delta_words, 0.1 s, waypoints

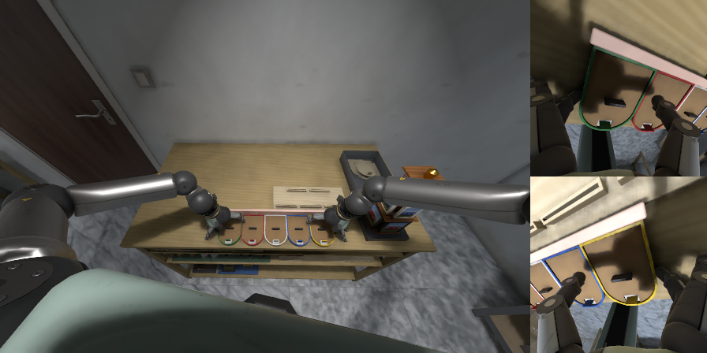R 242 708 315, -23 97 8, 93 25 -28, 103, tips 0 -60 145, 23 103 129, 0 61 146, -23 100 132. L -151 710 322, 24 97 8, 93 -25 26, 103, tips 0 60 145, 23 -100 132, 0 -61 146, -23 -102 129. Base. Head 11 50. Camera 742, 0 77 64, 100 0 0

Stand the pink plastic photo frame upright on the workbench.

R left 2 cw 1 close 14t500500500i500500500m500496501r500504496 L right 1 tipright 1 close 15t500500500i500496496m500505501r500500500 B500500500 E498500
